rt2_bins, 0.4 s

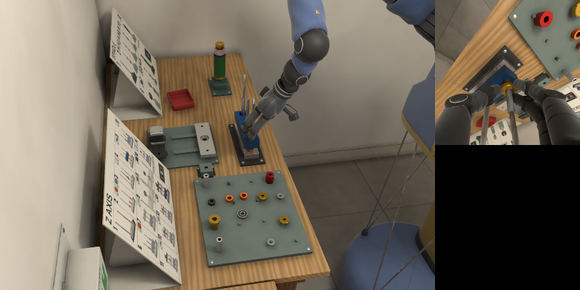R 670 -153 101, 38 -22 -90, 72 68 14, 20, tips 0 -23 176, 15 21 178, -15 18 177. Base. Camera 961 933 976, -12 -76 -64, -99 16 0

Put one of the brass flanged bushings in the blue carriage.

0 128 127 125 128 128 128 218 128 120 130 128 135 130 128 129 128 128 128 128
